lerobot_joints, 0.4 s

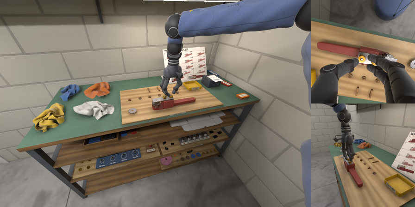R joints 123 34 -115 103 -78 24 49, 765 -185 120, 1 0 -100, -29 96 0, 22, tips 0 -23 176, 15 22 178, -15 21 178. Torso joints 521. Camera 143 -15 511, 79 -9 -60, -12 -99 0
{"j1.pos": 122.6, "j2.pos": 33.7, "j3.pos": -114.8, "j4.pos": 103.1, "j5.pos": -78.3, "j6.pos": 23.9, "j7.pos": 49.3, "grip.pos": 14, "thumb_x.pos": 0.0, "thumb_y.pos": -23.0, "thumb_z.pos": 176.4, "index_x.pos": 15.2, "index_y.pos": 21.7, "index_z.pos": 177.8, "middle_x.pos": -15.2, "middle_y.pos": 21.1, "middle_z.pos": 178.2, "t1.pos": 520.9}

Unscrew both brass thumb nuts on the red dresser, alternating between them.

{"j1.pos": 122.7, "j2.pos": 34.0, "j3.pos": -115.1, "j4.pos": 103.3, "j5.pos": -78.5, "j6.pos": 23.9, "j7.pos": 92.3, "grip.pos": 15, "thumb_x.pos": 0.0, "thumb_y.pos": -22.5, "thumb_z.pos": 176.7, "index_x.pos": 15.2, "index_y.pos": 21.6, "index_z.pos": 178.6, "middle_x.pos": -15.2, "middle_y.pos": 21.5, "middle_z.pos": 178.4, "t1.pos": 521.0}
